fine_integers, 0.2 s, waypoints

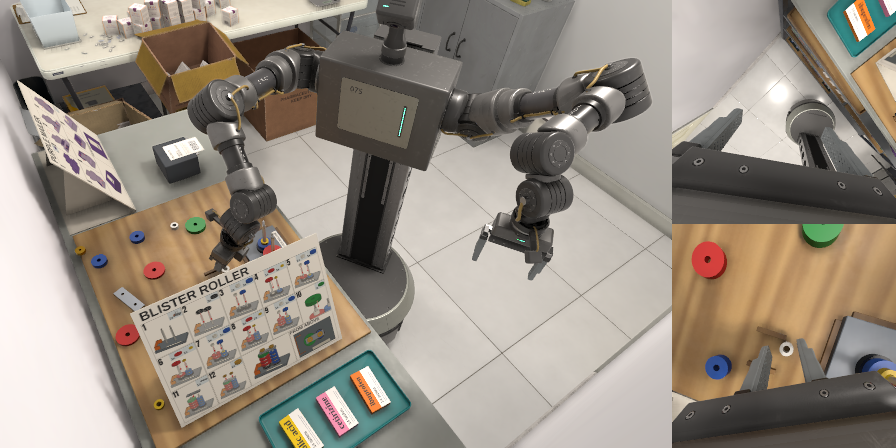R 572 -248 59, -2 -34 -94, -100 7 0, 36. L 479 415 315, 0 0 -100, 0 -100 0, 110. Base. Camera 1188 245 1090, -63 -19 -75, -37 92 8
57173,-24763,5851,19542,-21009,3469,3602,47853,41498,31508,31410,9,-8,11000,0,0,0

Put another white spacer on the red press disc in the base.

57168,-24648,3662,19546,-21006,3472,3602,47841,41519,31471,31411,16,-7,11000,50,0,3
